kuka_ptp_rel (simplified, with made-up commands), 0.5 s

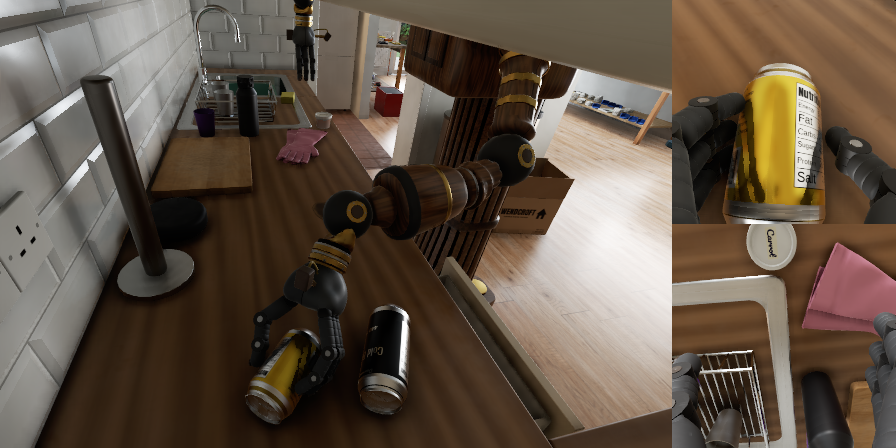R joints -32 138 122 -66 38 125, 435 -371 1114, 0 0 -100, 0 100 0, 126, tips 0 -75 145, 23 74 147, 0 74 147, -23 74 147. L joints 15 36 69 -5 -51 144, 621 679 947, 49 62 -62, 78 -62 0, 68, tips 0 42 145, 23 -37 146, 0 -44 147, -23 -41 147. Torso joints 886. Camera 643 948 1374, -23 -79 -57, -97 23 7

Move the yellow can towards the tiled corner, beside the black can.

R: PTP_REL {A1 0.06, A2 -0.03, A3 0.08, A4 -0.06, A5 0.03, A6 -0.01}
L: PTP_REL {A1 -0.08, A2 0.06, A3 0.07, A4 -0.01, A5 -0.07, A6 0.12}
L: GRIP(78.5)
L: SET_thumb({thumb_x 0.0, thumb_y 3.1, thumb_z 0.0})
L: SET_index({index_x 0.0, index_y -3.9, index_z 0.0})
L: SET_middle({middle_x 0.0, middle_y -0.3, middle_z 0.1})
L: SET_ring({ring_x 0.0, ring_y -2.7, ring_z 0.0})
